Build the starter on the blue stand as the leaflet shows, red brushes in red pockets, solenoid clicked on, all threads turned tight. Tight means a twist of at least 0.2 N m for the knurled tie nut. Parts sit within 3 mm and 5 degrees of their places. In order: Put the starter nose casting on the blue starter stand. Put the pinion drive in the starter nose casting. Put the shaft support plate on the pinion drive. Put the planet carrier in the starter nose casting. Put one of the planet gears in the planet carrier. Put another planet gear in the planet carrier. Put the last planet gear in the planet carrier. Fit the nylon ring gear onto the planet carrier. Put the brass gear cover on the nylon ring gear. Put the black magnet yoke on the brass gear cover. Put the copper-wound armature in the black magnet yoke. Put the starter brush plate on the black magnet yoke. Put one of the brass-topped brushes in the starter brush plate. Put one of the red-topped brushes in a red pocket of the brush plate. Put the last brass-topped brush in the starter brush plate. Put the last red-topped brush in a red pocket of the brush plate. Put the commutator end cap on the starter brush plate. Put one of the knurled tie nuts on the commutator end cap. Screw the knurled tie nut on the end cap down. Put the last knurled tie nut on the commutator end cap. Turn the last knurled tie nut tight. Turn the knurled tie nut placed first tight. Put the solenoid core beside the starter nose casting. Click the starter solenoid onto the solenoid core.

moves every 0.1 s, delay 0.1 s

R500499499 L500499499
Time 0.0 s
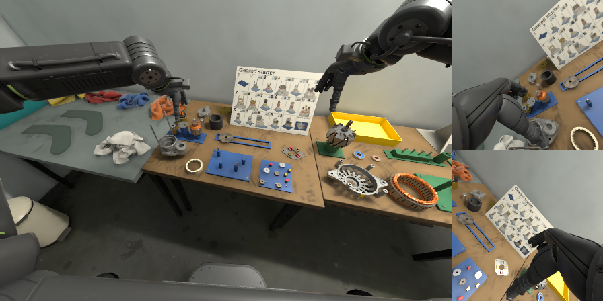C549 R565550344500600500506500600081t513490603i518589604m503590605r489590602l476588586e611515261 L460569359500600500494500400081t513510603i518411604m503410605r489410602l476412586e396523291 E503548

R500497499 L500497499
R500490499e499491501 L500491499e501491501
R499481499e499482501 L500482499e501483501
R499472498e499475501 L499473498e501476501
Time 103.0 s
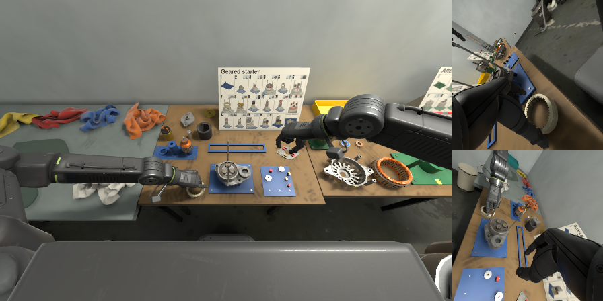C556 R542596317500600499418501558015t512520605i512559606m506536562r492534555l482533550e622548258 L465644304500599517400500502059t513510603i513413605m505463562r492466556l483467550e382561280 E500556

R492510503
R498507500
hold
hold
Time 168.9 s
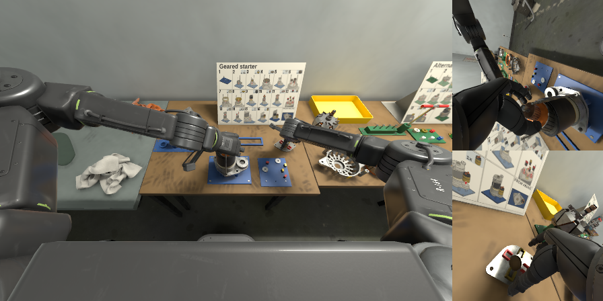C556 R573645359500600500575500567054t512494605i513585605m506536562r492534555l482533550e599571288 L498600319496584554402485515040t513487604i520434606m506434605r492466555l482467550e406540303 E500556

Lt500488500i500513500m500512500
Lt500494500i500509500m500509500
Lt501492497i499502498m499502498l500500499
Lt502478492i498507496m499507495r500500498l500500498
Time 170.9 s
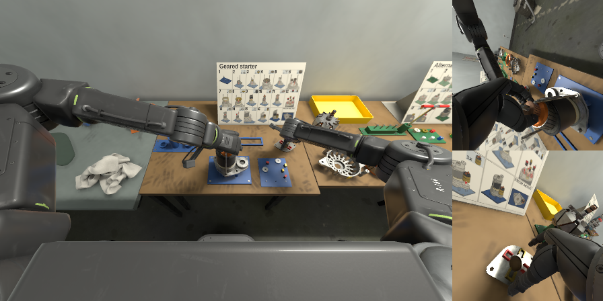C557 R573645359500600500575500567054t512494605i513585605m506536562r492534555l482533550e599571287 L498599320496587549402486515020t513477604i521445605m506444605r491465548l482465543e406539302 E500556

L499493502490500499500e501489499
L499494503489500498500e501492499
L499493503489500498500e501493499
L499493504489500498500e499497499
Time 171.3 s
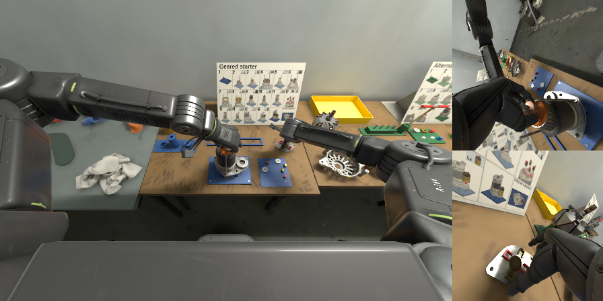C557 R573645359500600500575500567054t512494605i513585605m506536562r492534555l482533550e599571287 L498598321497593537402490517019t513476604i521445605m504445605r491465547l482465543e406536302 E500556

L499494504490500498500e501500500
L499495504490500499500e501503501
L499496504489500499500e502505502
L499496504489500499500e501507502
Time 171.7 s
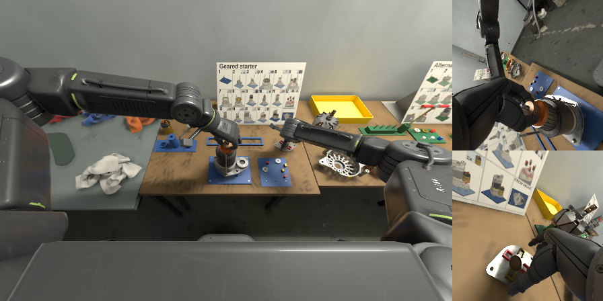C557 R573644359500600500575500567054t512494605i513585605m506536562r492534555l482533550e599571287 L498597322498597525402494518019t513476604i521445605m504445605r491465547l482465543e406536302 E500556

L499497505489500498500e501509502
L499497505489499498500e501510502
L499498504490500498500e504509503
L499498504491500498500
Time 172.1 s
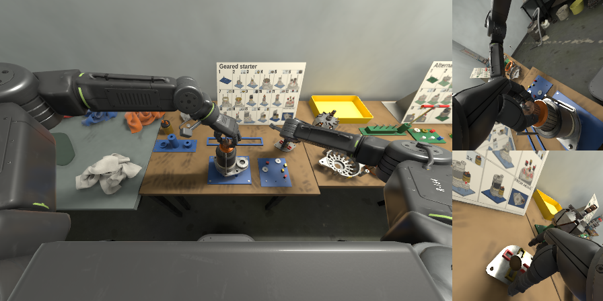C557 R573645359500600500575500567054t512494605i513585605m506536562r492534555l482533550e599571287 L498597324500599511402498518019t513476604i521445605m504445605r491465547l482465543e406539303 E500556

L499499503492500499500
L499501502494500499500
L499502501
L499503500499500500500
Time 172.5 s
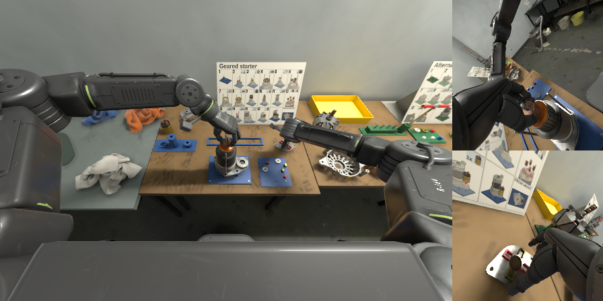C557 R573644359500600500575500567054t512494605i513585605m506536562r492534555l482533550e599571287 L498598325502600501402501518019t513476604i521445605m504445605r491465547l482465543e407541303 E500556

L499503499t502469486i496518493m501515493r500499499
L499504498
L500503498
hold
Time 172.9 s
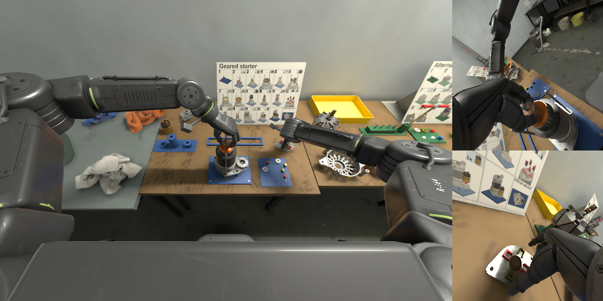C557 R573644359500600500575500567054t512494605i513585605m506536562r492534555l482533550e599571287 L497600326501600501402501518020t512477604i519445605m505445605r492464547l482465543e407543304 E500556

hold
L499498499
hold
hold
hold
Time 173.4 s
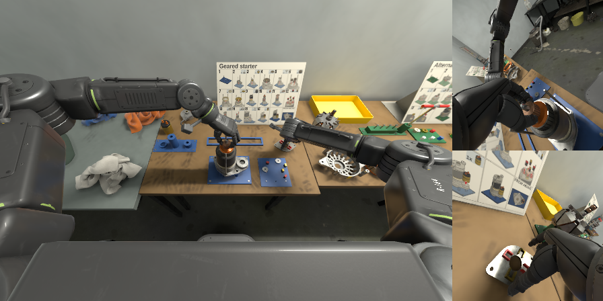C557 R573644359500600500575500567054t512494605i513585605m506536562r492534555l482533550e599571287 L498601326501600501402501518020t512477604i519445605m505445605r492464547l482465543e407544304 E500556

L501499499
L501500499
L501502499
L500503499
L500504499
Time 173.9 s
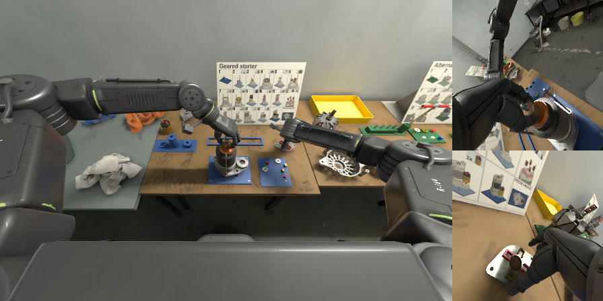C557 R573644359500600500575500567054t512494605i513585605m506536562r492534555l482533550e599571287 L498602326501600501402501518020t512477604i519445605m505445605r492464547l482465543e408544304 E500556

L500504499
L500504500
L500504500
L500505500
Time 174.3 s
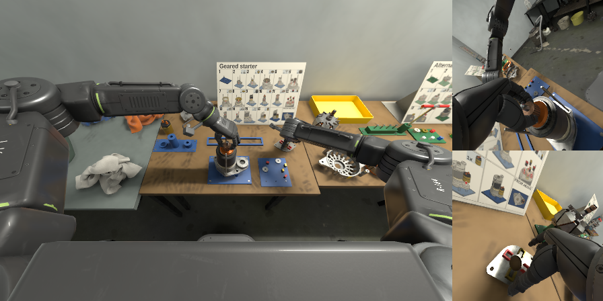C556 R573644359500600500575500567054t512494605i513585605m506536562r492534555l482533550e599571287 L498604326501600501402501518020t512477604i519445605m505445605r492464547l482465543e408545304 E500556

L500505499
L500504499500500500500
L500504499
L500503499
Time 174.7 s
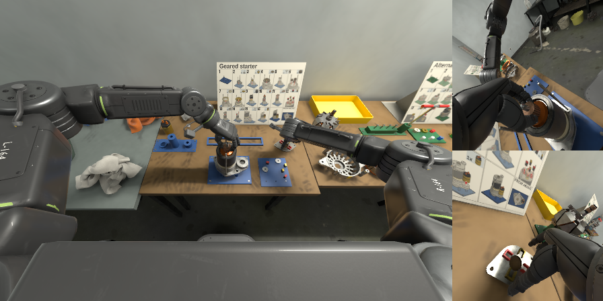C556 R573644359500600500575500567054t512494605i513585605m506536562r492534555l482533550e599571287 L498607326501600500402501518020t512477604i519445605m505445605r492464547l482465543e408547304 E500556

hold
L499501499
hold
hold
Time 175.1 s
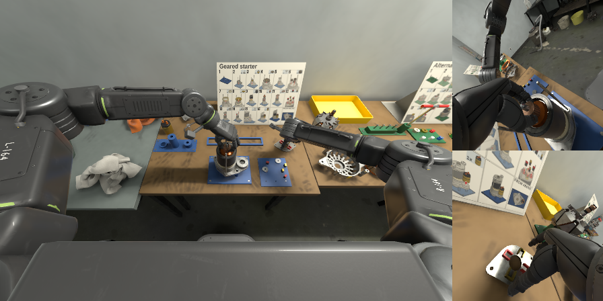C556 R573644359500600500575500567054t512494605i513585605m506536562r492534555l482533550e599571288 L498608327501600501402501518020t512477604i519445605m505445605r492464547l482465543e409548305 E500556

L499501499
L498501499
L497501499
L497502499
hold
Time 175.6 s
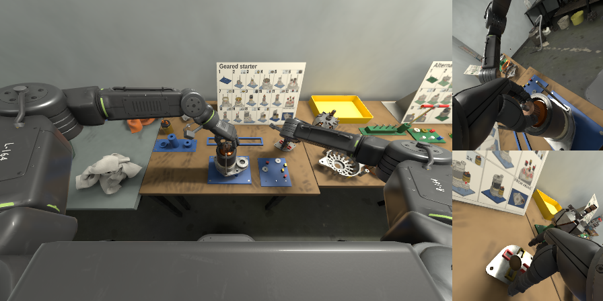C556 R573644359500600500575500567054t512494605i513585605m506536562r492534555l482533550e599571288 L497608327502600500402502518020t512477604i519445605m505445605r492464547l482465543e408548305 E500556

hold
L498501499
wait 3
R499503499 L499503499t501483495i499509497m500508497
R499508500 Lt501500500i500501500m500501500
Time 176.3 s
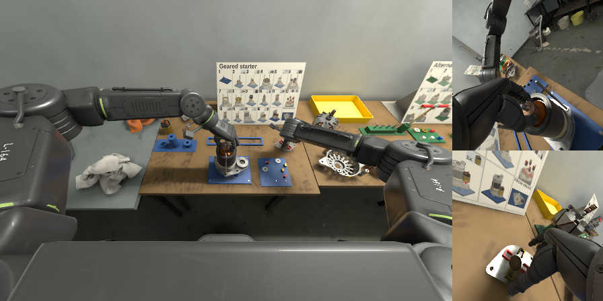C556 R573644359500600500575500567054t512494605i513585605m506536562r492534555l482533550e599571288 L497608327502600500402502518020t512477604i519445605m505445605r492464547l482465543e408548304 E500556

R499511500 Lt500501500i500499500m500499500
R499510500 L498502500t500501500i500498500m500498500
R499506499 Lt500501500i499498500m500498500e502499501
L499500499t500502500i499498500m500497500
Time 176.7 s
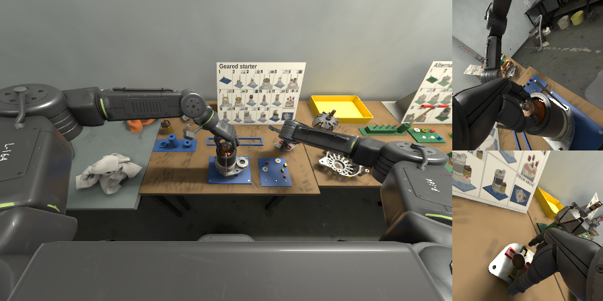C556 R573648359500600500575500567054t512494605i513585605m506536562r492534555l482533550e598573288 L497608327502600500402501518024t512479604i519443605m505443605r492464547l482465543e408548304 E500556

Lt500508500i500492500m500491500r500501503l500500501
Lt500507500i501491500m500492500l500502504
L499498499t501505500i501493500m500496500r500502506l500501503
L499497499i501500500r500500504
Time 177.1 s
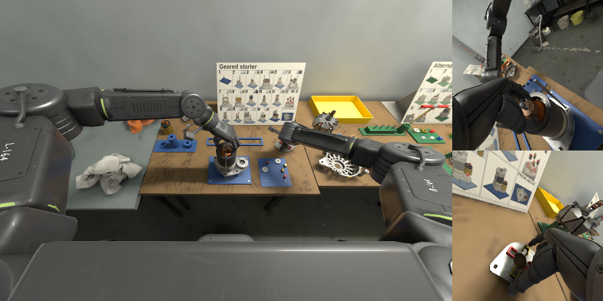C556 R573649359500600500575500567054t512494605i513585605m506536562r492534555l482533550e598574288 L497609327501600500402501518035t512483604i519436605m505436605r492465549l482466544e408548304 E500556

L499491499t501505500r500500503l500500501
L499483499r500500502l500500502
L499474499t500502500
L499468498t500499500r500500502e499485499
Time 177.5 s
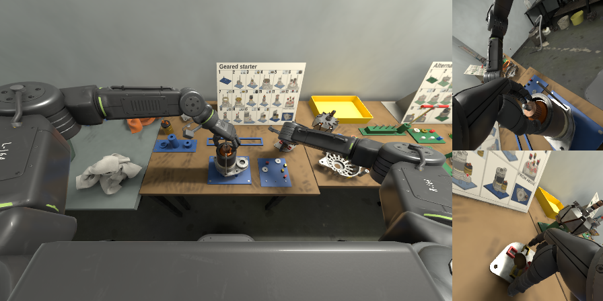C556 R573649359500600500575500567054t512494605i513585605m506536562r492534555l482533550e598574288 L497606327501600500402501518039t513487604i520435605m505435605r492465553l482466547e408547304 E500556

L500470498r500500501l500500501e500483499
L500476499
L500486499r500501501
Ll501500501
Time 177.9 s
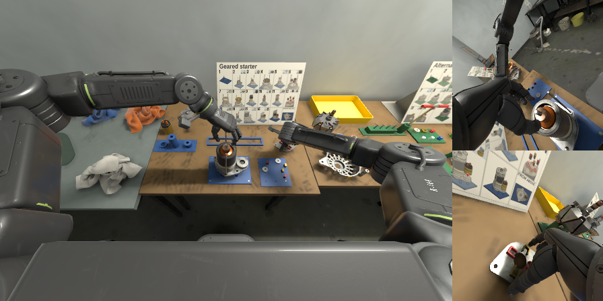C556 R573648359500600500575500567054t512494605i513585605m506536562r492534555l482533550e598573288 L497596326501600501402501518038t513486604i520436605m505435605r492466555l481466549e407541304 E500556

Ll501501501
Ll501500501
Ll500500501
Rt500502500i500496500 L498500499500499500500i500499500m500499500
R500500500500499500500t500508500i500491500 L490500500500495500500
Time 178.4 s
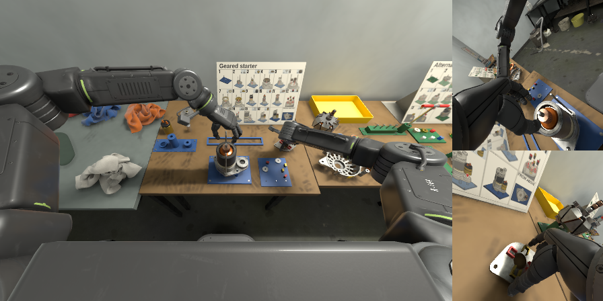C556 R573648359500600500575500567054t512494605i513585605m506536562r492534555l482533550e598573288 L497594327501600500402501518038t513486604i520436605m505435605r492466556l482467550e407540303 E500556

R500501500t500511500i500488500 L480499500500489500500
Rt500511500i500495500 L471499501500483500500
Rt500499500 L466499502500480500500
Rt501504501i501493501l500500499 L463499503499479500500
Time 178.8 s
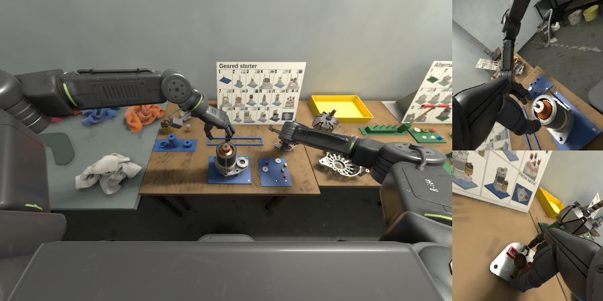C556 R573649359500600500574500567042t512502605i512576605m506536562r492534555l482533550e598573288 L490594327501600501400501504039t513486604i520435605m505435605r492466556l482467550e401539300 E500556

Rt501510501i501485500m500500498r500500498l500500498 L463499503499479500500e471493475
Rt501516500i501481499m500500497 L463499502499479501500
Rt501516500i501483499r500500497l501500498 L463499502500478501500
R499499498t500517500i501483499m500500497l501500498 L462499502500478501500
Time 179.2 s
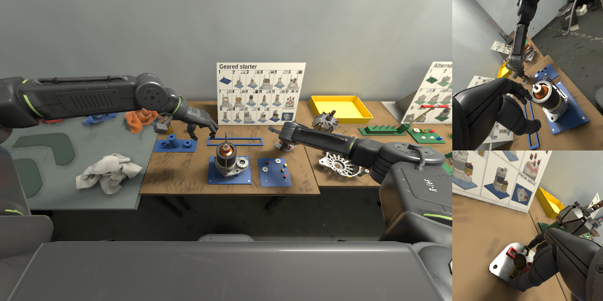C556 R573649359500600500574500567041t513501605i513574605m506536560r492534554l482533548e598574288 L477595329501600500403501478039t513486604i520435605m505435605r492466556l482467550e391537291 E500556

R499497499m500500497r500500498 L462499503500478501500
R499488499r500500498l500500498 L463500503500479501500
R499478499m500500497r500500498l500500498 L465503502500480501500
R495465497500499500500e509482500 L473507501500485500500
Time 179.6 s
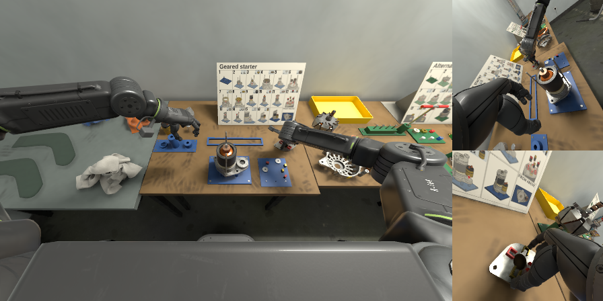C556 R573647359500600500574500567040t512502605i513574605m506536556r492534551l483533546e598573288 L463595330500600500412500452039t513486604i520435605m505434605r492466556l482467550e382537281 E500556

R489457494500497501500m500500498r500500498l500500498e509473503 L483511500e494503491
R482457491500491500500e509467504 L492511500
R477463489500484500500t501516500m500501499r500501498l500501498e507466504 L497507500
R472470487500480500500e505471503
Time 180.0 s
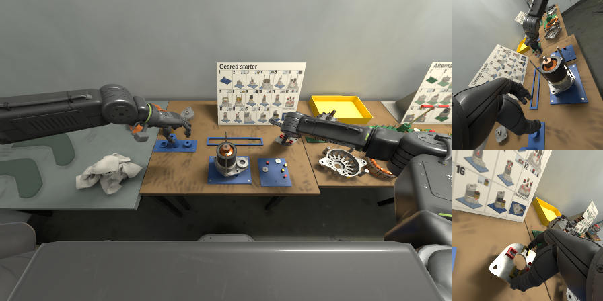C556 R568633357500600501569500572040t512502605i513574605m506536554r492533549l482533544e602565288 L458598331501600500417501444039t513486604i520435605m505434605r492466556l482467550e378539276 E500556

R468474485499478500500e504478501 L500501499
R466476483499478500500e503485500
R466476483499478500500m500501499r499501499l500501500e501487501
R466477483500478501500e502487500
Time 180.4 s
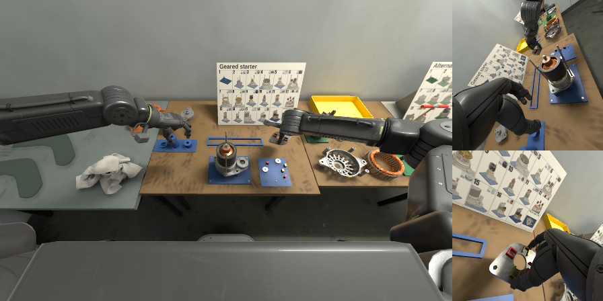C556 R557624352500600500548500588041t512502605i513574605m506537554r492534548l482534543e604556288 L457599331500600500417500444039t513486604i520435605m505434605r492466556l482467550e378539276 E500556

R466477484500478501500e500490501
R465477484500478501500e499491502
R465477484499478500500e497491504
R465477484500478500500e498488504
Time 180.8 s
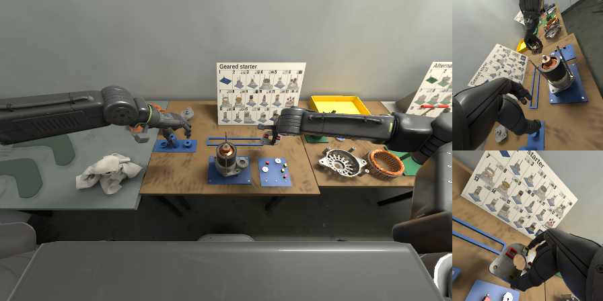C556 R545616347500600500523500597041t512502605i513574605m506538553r491535547l482535543e604552288 L457599331500600500417500444039t513486604i520435605m505434605r492466556l482467550e378539276 E500556

R466477484500478500500
R466477484500478500500
R466476484499478501500
R466477484499478501500
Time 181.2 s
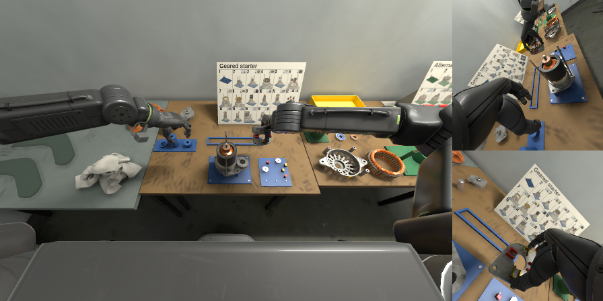C556 R533608342500600500496500600041t512502605i513574605m506538553r491535547l482535543e603548290 L457598331500600500417501444039t513486604i520435605m505434605r492466556l482467550e378539276 E500556

R466477484500478501500
R466477484500478500500
R466477484500478500500
R466477484500478500500
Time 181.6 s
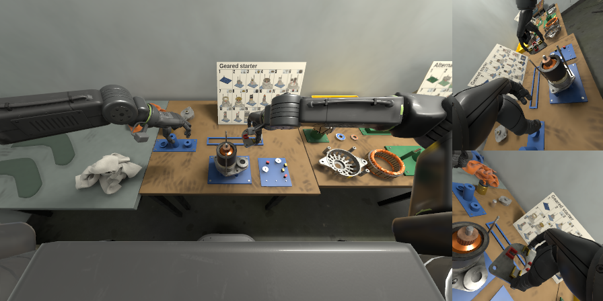C556 R520600337500600500469500595041t512502605i513574605m506538553r491535547l482535543e600544292 L457598331500600500417501444039t513486604i520435605m505434605r492466556l482467550e378539276 E500556

R466477484500478501500
R466477483500478501500
R467478483500478501500
R468484484500480500500
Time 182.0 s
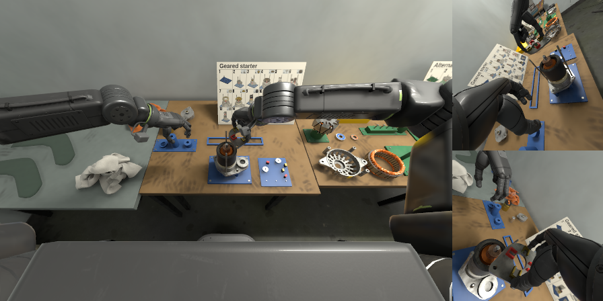C556 R508592331500600500445500583041t512502605i513574605m506538553r491535547l482535543e596541296 L457598331500600500417501444039t513486604i520435605m505434605r492466556l482467550e378539276 E500556

R470493486500483500500
R480504490499489500500
R490512495
R498512497
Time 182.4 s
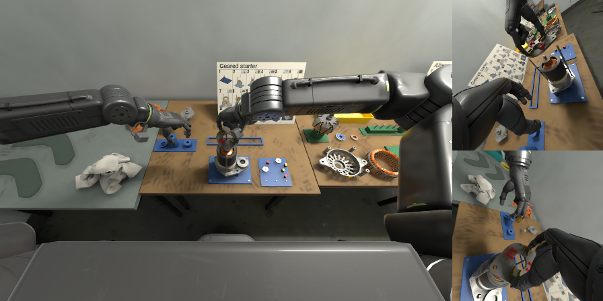C556 R499591327501600500430501572041t512502605i513574605m506538553r491535547l482535543e590539300 L458598331501600500417501444039t513486604i520435605m505434605r492466556l482467550e379539276 E500556

R501508498
R501503499
R501501499
hold
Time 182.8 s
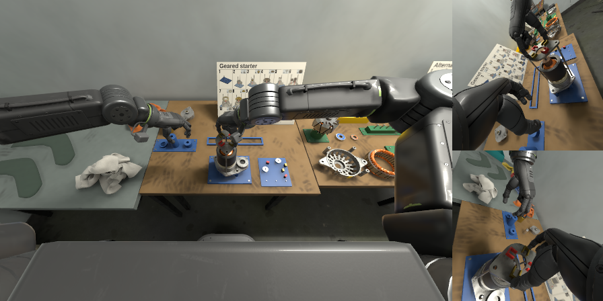C556 R498594327500600499430501571041t512502605i513574605m506538553r491535547l482535543e589541300 L457598331500600500417501444039t513486604i520435605m505434605r492466556l482467550e378539276 E500556

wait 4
L502499499
hold
hold
hold
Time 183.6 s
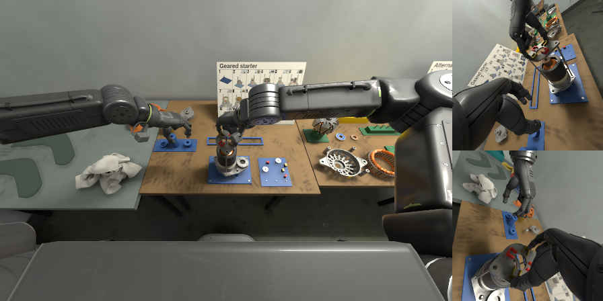C556 R498594327500600499430501571041t512502605i513574605m506538553r491535547l482535543e589541300 L458598331500600500417501444039t513486604i520435605m505434605r492466556l482467550e379539276 E500556

hold
R500499499499500502500
R500499500499500504500t502516500r500501499
R500499500499500504500
R501500500
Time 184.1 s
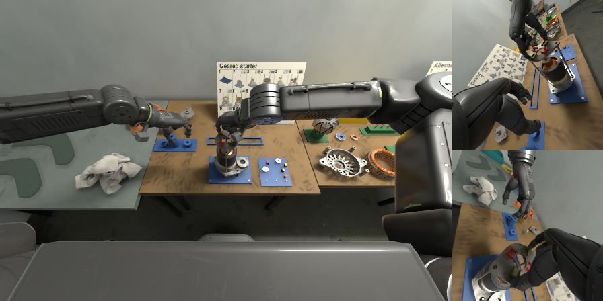C556 R498594327497600498430499571041t513502605i513574605m506538553r491536547l482535543e590542300 L458598331501600500417501444039t513486604i520435605m505434605r492466556l482467550e379539276 E500556

R500502499
R500504499
R500505498
R501506498
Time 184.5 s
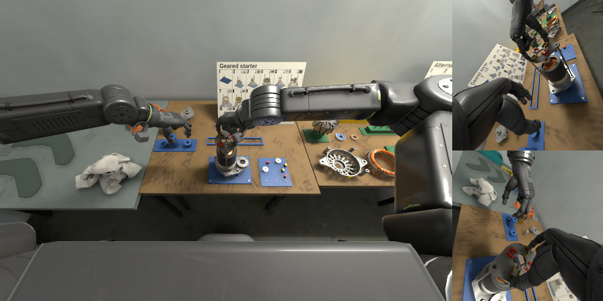C556 R498595327496600498430499571041t513502605i513574605m506538553r491536547l482535543e590543300 L458598331501600500417501444039t513486604i520435605m505434605r492466556l482467550e379539276 E500556

R501506498
R501507499
R500506499
R500506499
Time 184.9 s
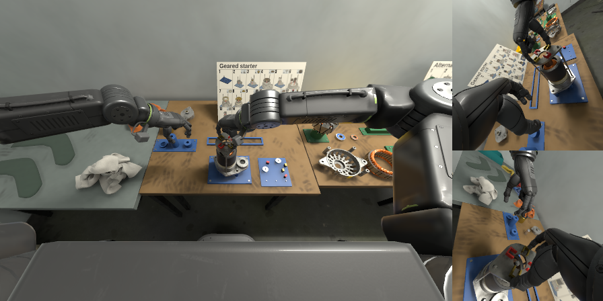C556 R498597327496600498430499571041t513502605i513574605m506538553r491536547l482535543e590544300 L458598331500600500417501444039t513486604i520435605m505434605r492466556l482467550e379539276 E500556

R500506499
R501506499
R501506499
R501506499t500516500
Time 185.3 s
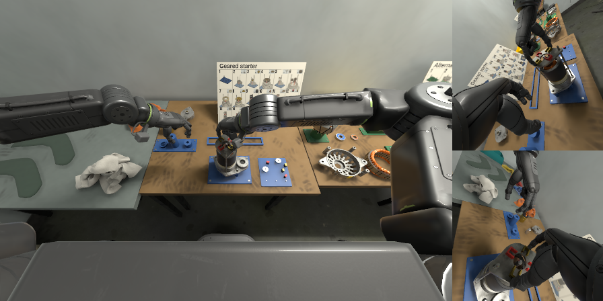C556 R498600327496600498430499571041t513502605i513574605m506538553r491536547l482535543e590546300 L458598331500600500417501444039t513486604i520435605m505434605r492466556l482467550e379539276 E500556

R500506499
R500506499e498501501
R500506499
R501506499
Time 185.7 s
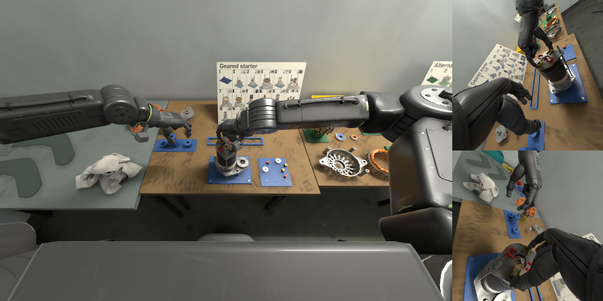C556 R498603327496600498430499571041t513502605i513574605m506538553r491536547l482535543e590548300 L458598331500600500417501444039t513486604i520435605m505434605r492466556l482467550e379539276 E500556

R501507498
R501499499
hold
hold
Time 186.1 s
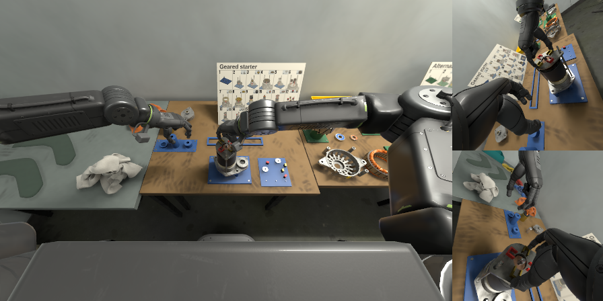C556 R498603328496600498430499571041t512502605i512574605m506538553r491536547l482535543e590548301 L458599331500600500417501444039t513486604i520435605m505434605r492466556l482467550e379539277 E500556

hold
hold
hold
R501497498
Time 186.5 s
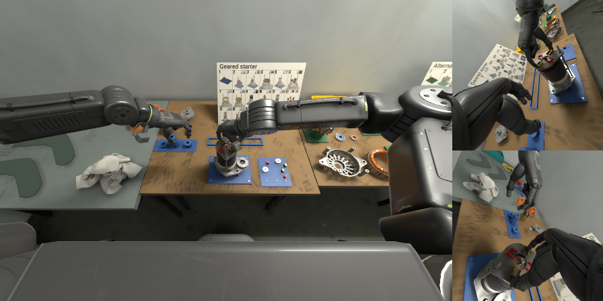C556 R498603328496600498430499571041t513502605i513573605m506538553r491536547l482535543e590548300 L458599331500600500417501444039t513486604i520435605m505434605r492466556l482467550e379539276 E500556

R501495498
hold
hold
R500498499
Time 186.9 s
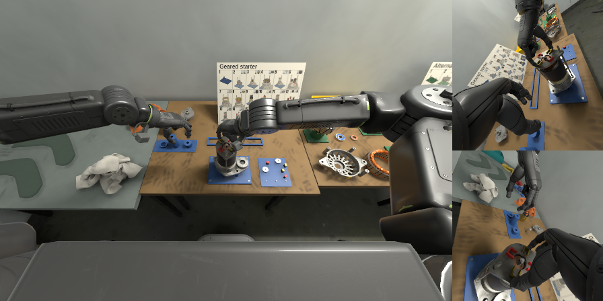C556 R498602327496600498430499571041t513502605i513573605m506538553r491536547l482535543e590547300 L458599331500600500417501444039t513486604i520435605m505434605r492466556l482467550e379539276 E500556

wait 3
R501499499499500500500
R501499500
R501500500499500500500
R500502499
